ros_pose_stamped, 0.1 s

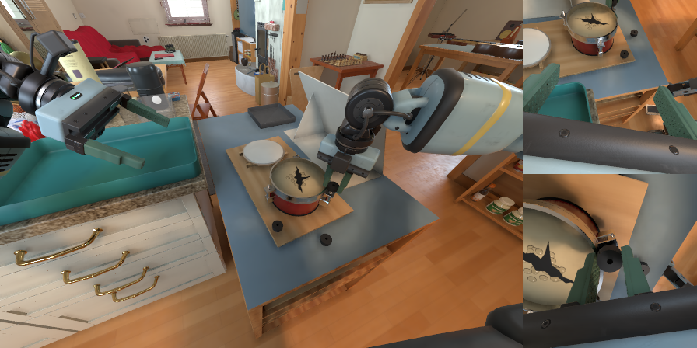R 501 -235 121, -1 1 -100, -72 -70 0, 27. L 527 157 275, -6 -83 -56, -99 13 -10, 110. Base. Head -7 44. Camera 220 -11 453, 72 -9 -69, -13 -99 0
right_pose: {position: {x: 0.5007, y: -0.2352, z: 0.1213}, orientation: {x: -0.921, y: 0.389, z: 0.005, w: 0.001}}
right_gripper: {position: 0.0269}
left_pose: {position: {x: 0.5265, y: 0.1566, z: 0.2747}, orientation: {x: 0.565, y: -0.680, z: 0.339, w: 0.323}}
left_gripper: {position: 0.1100}
base: {forward: 0.0000, left: 0.0000, turn_left: 0.000}
head: {pan: -0.131, tilt: 0.764}

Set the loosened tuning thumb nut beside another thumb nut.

right_pose: {position: {x: 0.5015, y: -0.2363, z: 0.1212}, orientation: {x: -0.989, y: 0.150, z: 0.001, w: 0.001}}
right_gripper: {position: 0.0003}
left_pose: {position: {x: 0.5267, y: 0.1565, z: 0.2747}, orientation: {x: 0.565, y: -0.680, z: 0.339, w: 0.323}}
